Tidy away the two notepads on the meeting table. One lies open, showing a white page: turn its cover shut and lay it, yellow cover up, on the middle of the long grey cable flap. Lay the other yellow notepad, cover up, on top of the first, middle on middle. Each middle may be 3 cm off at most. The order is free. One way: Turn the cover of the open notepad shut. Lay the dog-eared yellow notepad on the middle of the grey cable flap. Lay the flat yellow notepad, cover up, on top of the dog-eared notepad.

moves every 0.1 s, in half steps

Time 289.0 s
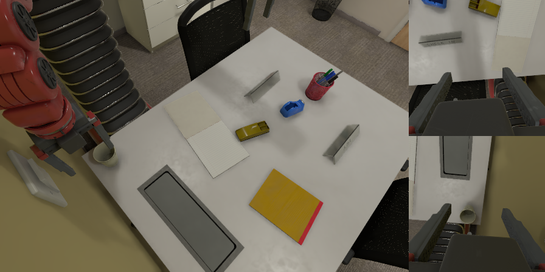C562 R445616297500600500428500430080e428548344 L543605402500600500428500430080e510543439

R496498502 L496498502
L498496501
L498498496497500499500
L497500488496498500500
L496502477492498501500
L495506469488496503500
L494508459486494502500
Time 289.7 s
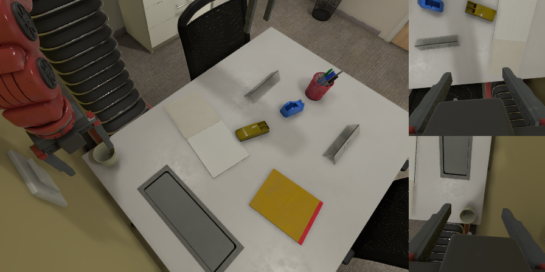C562 R445616297500600500428500430080e428548344 L543606400499600497429497430080e511544439

L494512448482492504500
L493514440478490505500
L492518433475488507500
Re503500497 L491522427473486508500e507556481
Re502498495 L491526423471484509500e506566480
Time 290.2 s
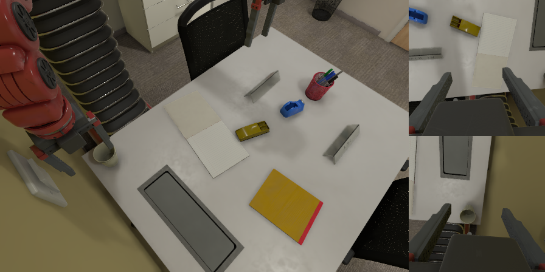C562 R445616297500600500428500430080e428548344 L542610386496598480435482426080e512550436

L487534418470482511500e506578473
L486540416469478514500e499580474
L484546417470474516500e496582476
L481554419471472518500e493590475
L478564422471470519500e487598475
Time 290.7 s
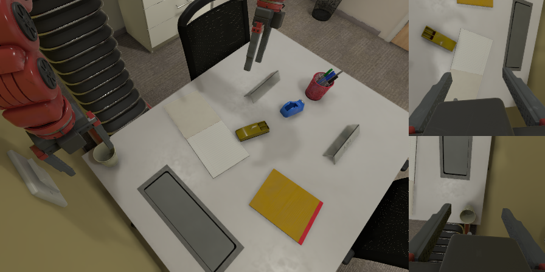C562 R445616297500600500428500430080e428548344 L540619370490591460450461423080e512566432

L475574426473468523500e480608474
L472584429476466524500e472612473
L468600438478462525500e464620474
L465608446483460525500e454624475
L465618457485456524500e443630480
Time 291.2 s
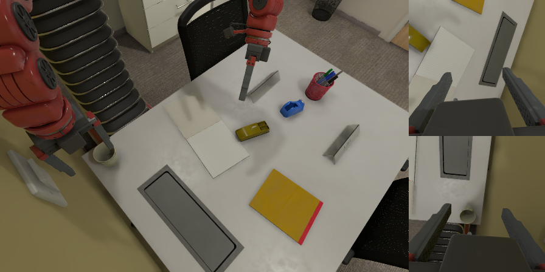C562 R445616296500600500428500430080e428548344 L534637356487582444478442421080e507588427

L465628465488452523500e434630481
Re503500497 L469634479490448522500e426632492
L474636492493446519500
L477638508496442515500
L479634522498442510500e406622516
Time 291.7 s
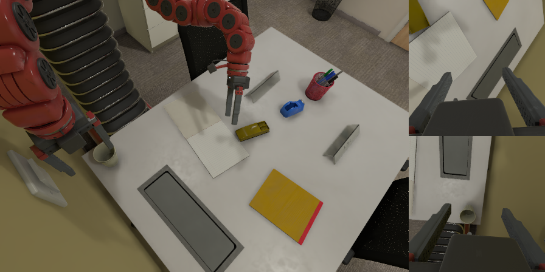C562 R445616296500600500428500430080e429548344 L530664353498577436515437423080e492613425

L482630537500442504500e401618529
L479620551499444498500e401612543
L479608560499448494500e399598548
L473594567499454492500e398586555
L470576569499460487500e404576559
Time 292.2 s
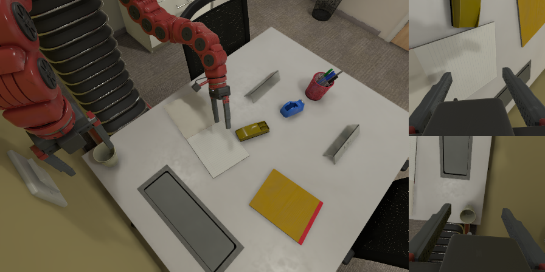C562 R445616297500600500428500430080e429547344 L526685362518577439539437433080e472635433

L466560566498466486500e408564563
R498498501 L462544561497472484500e414554567
L457532555494480483500e421546569
L458514548492486482500e431536571
L453506541493490484500e437528570
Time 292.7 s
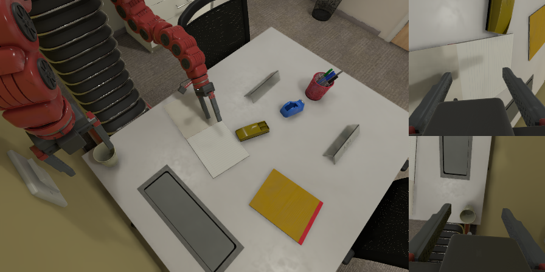C562 R445616296500600500428500430080e429547343 L518695375538572442544431443080e455645446

L450496531491494484500e446520566
L450488525489498485500e453516561
L449486519490502487500e461510559
L449484514489504490500e467508554
L453482508489506490500e476504548
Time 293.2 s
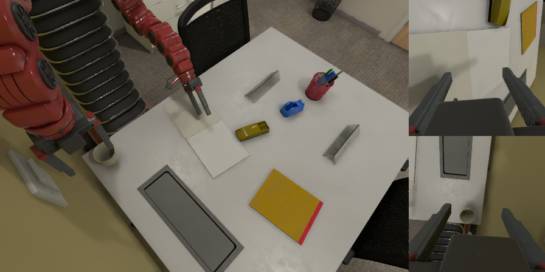C562 R445616296500600500428500430080e429547343 L508693379545564438538423448080e445648459

L456482505490506492500e480502542
L461484502493506494500e486500533
L466488502494504496500e490500526
L475490503
L485490500497502497500
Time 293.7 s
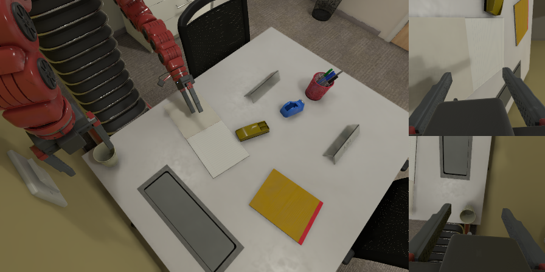C562 R445616296500600500428500430080e429547343 L501691380545560434534420450080e441649466

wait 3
L498498501
hold
hold
L496496502
hold
hold
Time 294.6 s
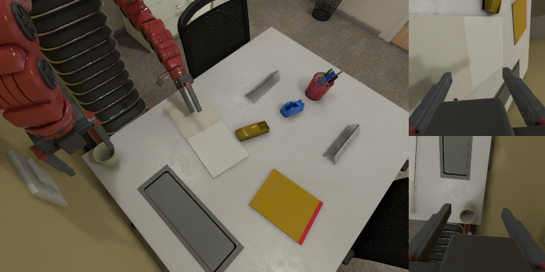C562 R445616296500600500428500430080e429547343 L500690380545559433533419451080e441649467

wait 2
L499502503
L499508503
L498512501
L498514501
L498514501
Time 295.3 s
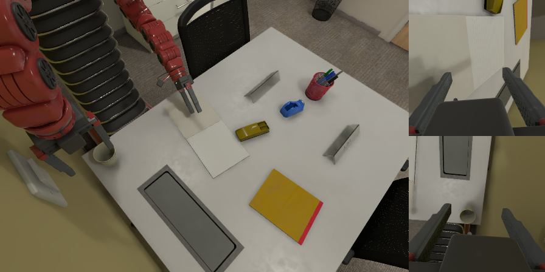C562 R445616296500600500428500430080e429547343 L500691380545559433533419451080e441649467

L498514501
L498514501
L498514501
L499514503
L499512503
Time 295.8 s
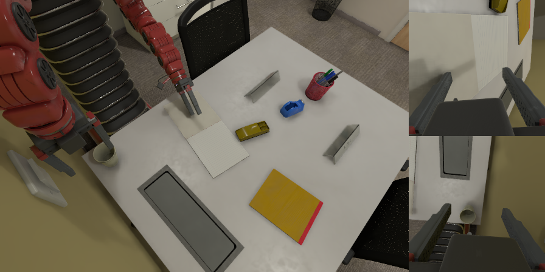C562 R445616296500600500428500430080e429547343 L500695380545559433533419451080e440650466

L498512501
L500512500
L498514501
L499496503
L499496503
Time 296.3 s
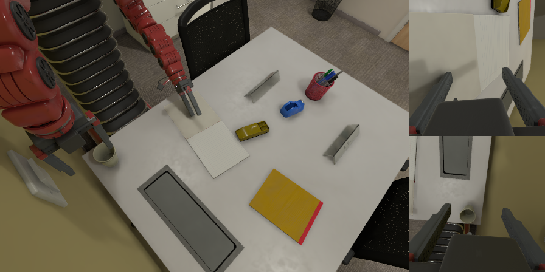C562 R445616297500600500428500430080e429547343 L500696380545559433532419451079e440651466

hold
hold
hold
hold
L498506501
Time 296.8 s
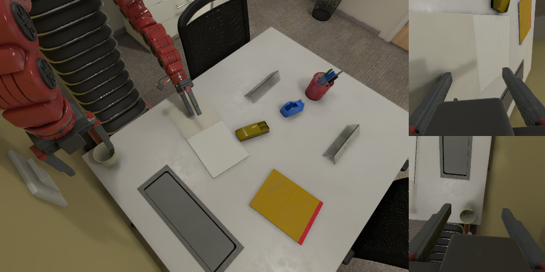C562 R445616296500600500428500430080e429547343 L500696380545559433533419451080e440650466

L497512503
L491514513
L480514529
L470514546
L462512557501500502500
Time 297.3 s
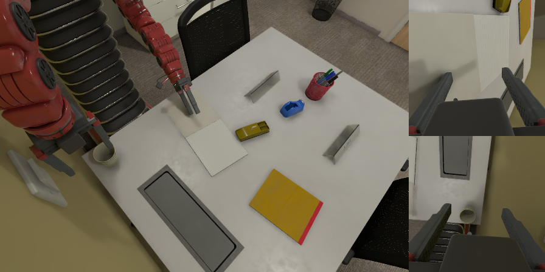C562 R445616296500600500428500430080e429547343 L499696382545558433532419451078e438651469

L458512563
L457514565
L459512565
L459512565
L461510559
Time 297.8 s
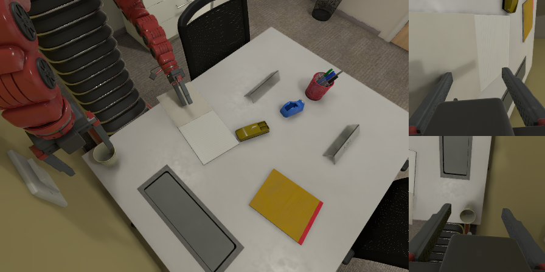C562 R445616297500600500428500430080e429547343 L490696394545558432532419451078e431649481

L467510552
L475510538
L486508522
hold
hold
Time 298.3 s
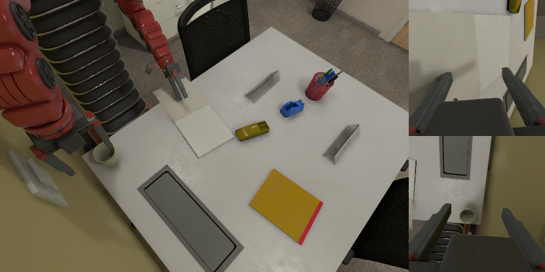C562 R445616297500600500428500430080e429547343 L486696401545558432532419452079e427647487

hold
hold
R507490486492500497500 L494492511491500495500
R518482468486498493500e503510497 L489476518484502490500
R534466443475496487500e503516497 L479470531479502488500
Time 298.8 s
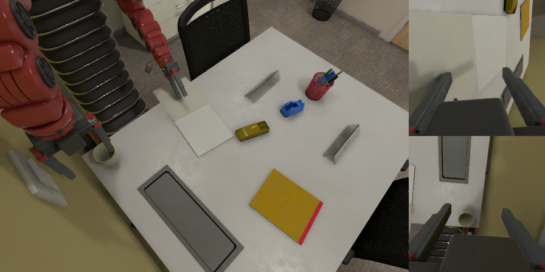C562 R446616294501600497428499430080e429547343 L486695402546555431531417454080e426647489

R545454425467494484500 L469472547481502487500
R553442414459492483500 L453482572481500487500
R557432408457492482500 L439490593483500488500
R557426406456492480500 L427496610483500488500
R554418410455492479500 L424498613483500488500
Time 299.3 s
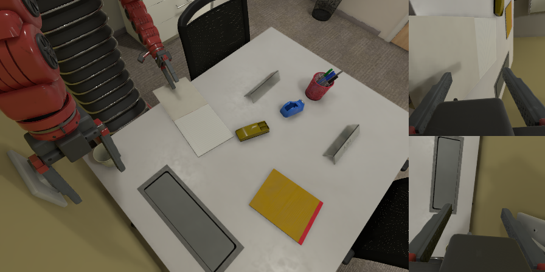C562 R458604278514594470431487429078e430549344 L476692418550542424523409465080e418642505

R553408413455490479500 L432504601484500490500
R550402416455488479500e500508489 L446510579484498490500
R555398427455488479500 L464528551484498490500
R560396438455488479500 L481546531484500490500e490538502
R561390446455490479500 L496544502488500492500e504542479
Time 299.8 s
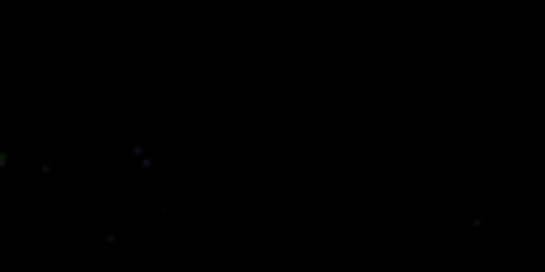C562 R469585263529579445433476430080e431549343 L467697431553530420516405475080e411642517

R563386454455488479500 L508532479491500495500
R560384462457488478500 L518514463
R555386471457488478500 L525494458497500497500
R546398479463490482500 L522472466
R536418488469494485500 L514446478
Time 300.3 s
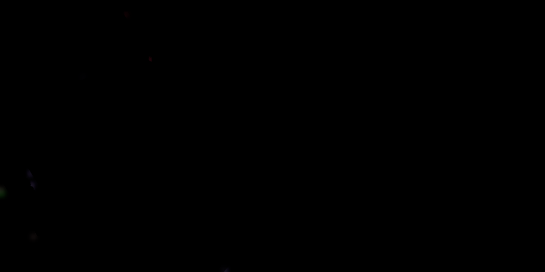C562 R481564256543556429434466433080e432548344 L471698424553526419514403478080e414647510

R524444494480496489500 L512414483499500498500
L514388478497500497500
L520374467
L525372454497500497500
L534374439
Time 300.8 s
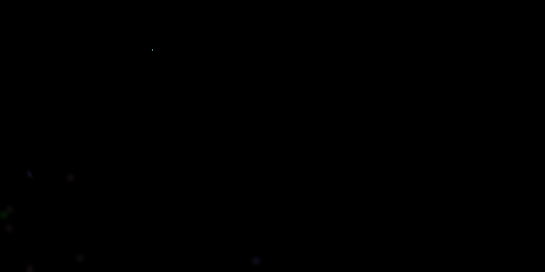C562 R483559255545550426434464434080e432549345 L475676418554524419513403480080e414638511

L543380426495500498500
L552394415
L559410407
L568430399502502499500
L573446390503502501500
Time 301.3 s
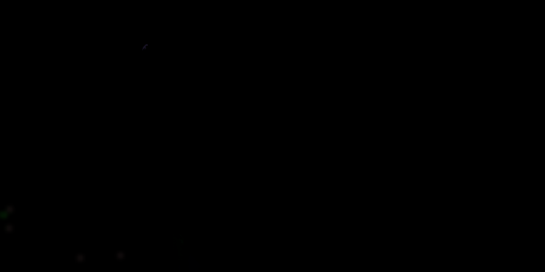C562 R483559255545550426434464434080e432549345 L487657400554523419513403481080e421637499

L575472385509502505500e584542381
L575494380510500508500e585540367
L574522381516500510500
L569546385519500513460
L562568391523500516500
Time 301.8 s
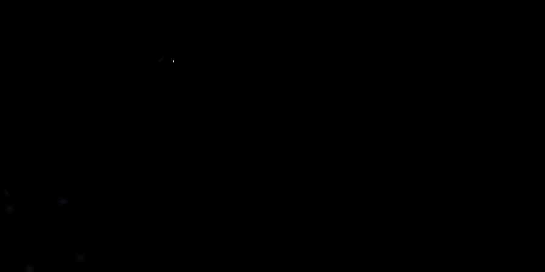C562 R483559255545550426434464434080e432549345 L503659377552532421517405473073e438645475

L559586397525500517500
L554594401526500519500
L552604406528500518500
L554606410528500518500e574490377
L554606412528500518500e578482377
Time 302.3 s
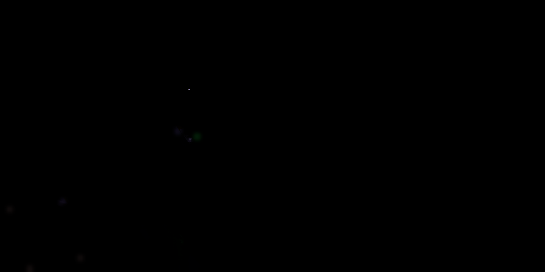C562 R483559255545550426434464435080e432549345 L515678358547551428528414458040e452646450

L555602414525500517500
L557594417523500516500
L547580428519500513500
L534560445516500510500
L516538467511500506500
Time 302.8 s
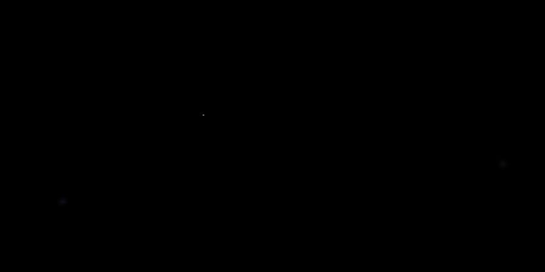C562 R483559255545550426434464434080e432549345 L526695344542564436535423447040e466640428

hold
hold
hold
hold
hold
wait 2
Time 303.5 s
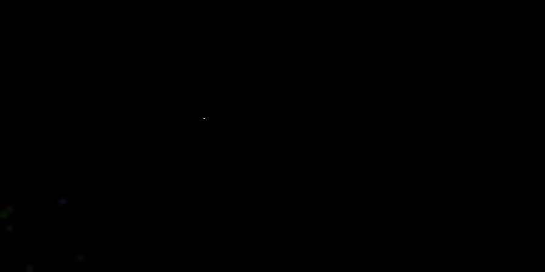C562 R483559255545550426434464434080e432549345 L526697342542565437536424445040e467639423

R497496503
hold
R497496503
R497496503
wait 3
R491514515501506506500
R483532530504514514500
R473556547505524522500
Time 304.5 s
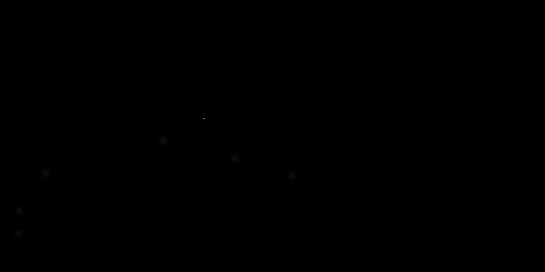C562 R482560257542551426433462436080e433551346 L526697342542565437536424445040e467639423

R465570560506530528500
R460578566508536532500
R454582569509538533500
R449582567509538533500
R448582565509538533500
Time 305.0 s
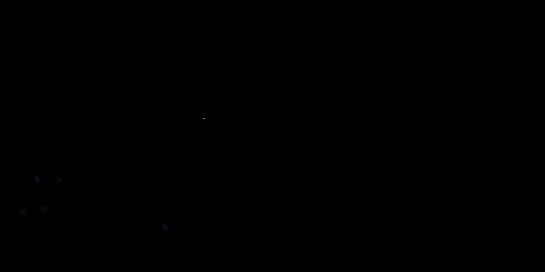C562 R476574268518560422429453447080e441561356 L526697342542565437536424445040e467639423

R439584560509540535500
R439584558508540536500
R433582556508538536500
R432580553507538534500
R433572546508534532500e531514534
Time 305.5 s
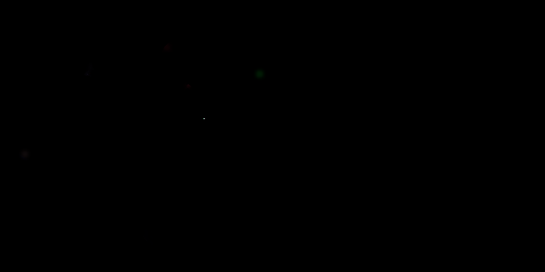C562 R465591279483564425431438463080e448570365 L526697342542565437536424445040e467639423

R439564539508530527500e527500530
R451544522506522519500
R461524507
R474508496
R485502496501502502500
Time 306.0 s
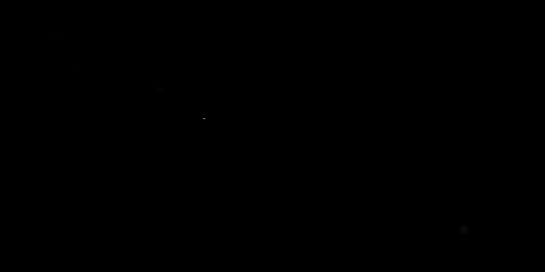C562 R454601284462563432435430471080e450571368 L526697342542565437536424445040e467639423

hold
hold
hold
R496498500
R494498496
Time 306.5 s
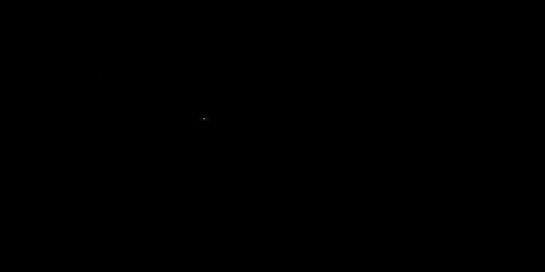C562 R454601284462563432435429471080e450571368 L526697342542565437536424445040e467639423

R491498495
R491498495
R491498495
R491498495
R489498494
